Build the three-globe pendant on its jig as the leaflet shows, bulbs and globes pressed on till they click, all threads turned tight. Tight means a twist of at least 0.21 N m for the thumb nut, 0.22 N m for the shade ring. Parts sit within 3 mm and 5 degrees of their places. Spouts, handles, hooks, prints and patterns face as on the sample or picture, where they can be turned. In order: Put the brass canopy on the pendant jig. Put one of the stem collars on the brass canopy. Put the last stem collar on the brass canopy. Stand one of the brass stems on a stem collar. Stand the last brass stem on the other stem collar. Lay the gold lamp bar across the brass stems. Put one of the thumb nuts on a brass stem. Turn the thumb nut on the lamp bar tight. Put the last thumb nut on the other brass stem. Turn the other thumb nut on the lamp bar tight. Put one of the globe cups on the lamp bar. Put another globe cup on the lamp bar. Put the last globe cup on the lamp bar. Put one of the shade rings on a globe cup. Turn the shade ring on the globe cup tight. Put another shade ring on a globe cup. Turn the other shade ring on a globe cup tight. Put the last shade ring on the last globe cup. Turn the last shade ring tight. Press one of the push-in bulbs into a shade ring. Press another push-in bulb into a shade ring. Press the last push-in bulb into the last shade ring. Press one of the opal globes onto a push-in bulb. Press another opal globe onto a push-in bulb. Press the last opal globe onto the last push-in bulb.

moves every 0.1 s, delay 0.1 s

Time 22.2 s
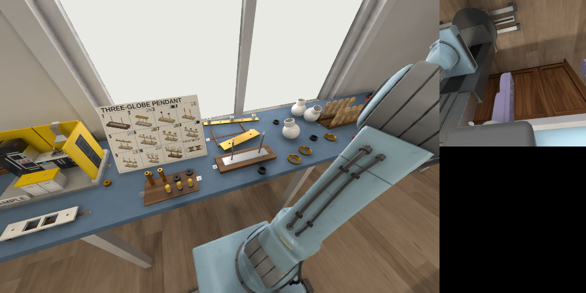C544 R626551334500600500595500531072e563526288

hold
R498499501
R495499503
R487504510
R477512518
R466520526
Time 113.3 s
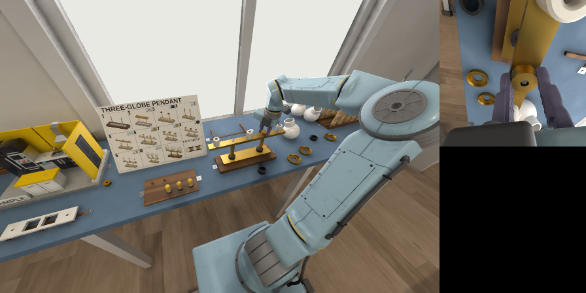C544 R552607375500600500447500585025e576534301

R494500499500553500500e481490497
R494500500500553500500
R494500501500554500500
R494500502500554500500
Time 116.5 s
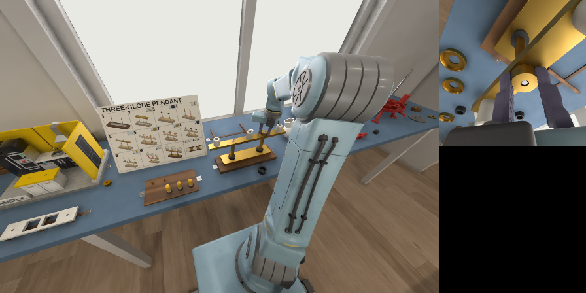C544 R553607377500600500407500536025e543525302

hold
hold
R501501500
R501500500500495500500
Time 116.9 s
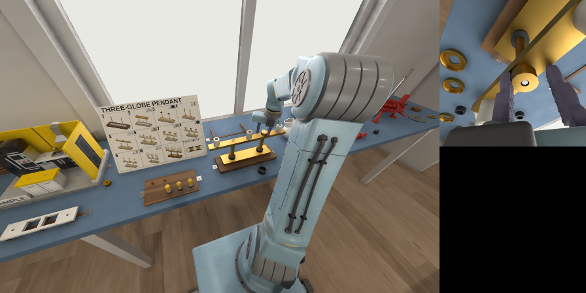C544 R553607377500600500407500536036e543525302

R503500501500482500500
R504499503500469500500
R502499506500458500500
R500499508500450500500
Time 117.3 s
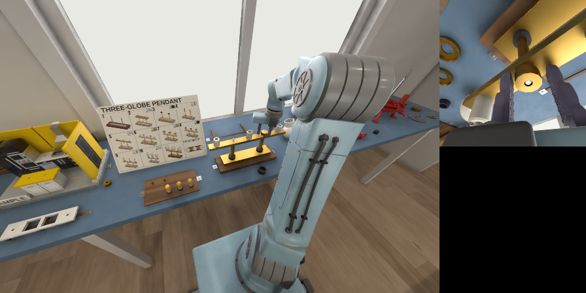C544 R555607378500600500400500503036e544526303

R498500508500448500500
R496500507500447500500
R494500506500446500500
R494501505500447500500
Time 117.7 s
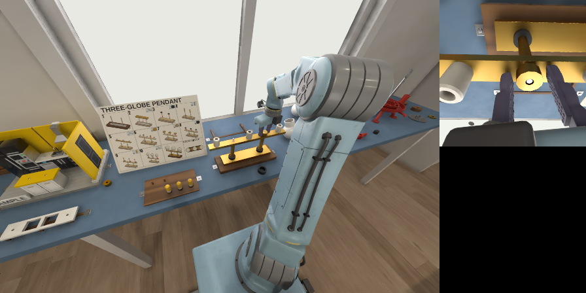C544 R553606381500600500428500431036e547527305

R493501503500447500500
R492500502500446500500
R492499500500446500500e509502500
R492500499500446500500
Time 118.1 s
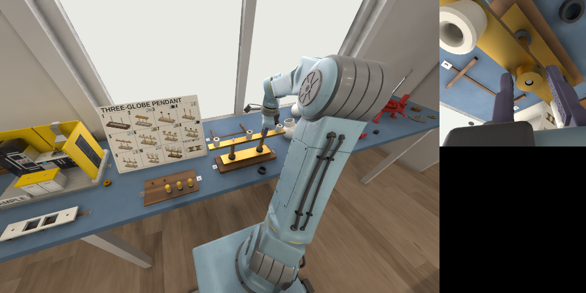C544 R550607382500600500499500400036e549528306

R493500497500446500500
R493500496500446500500
R494500495500447500500
R496500494500446500500e507499495
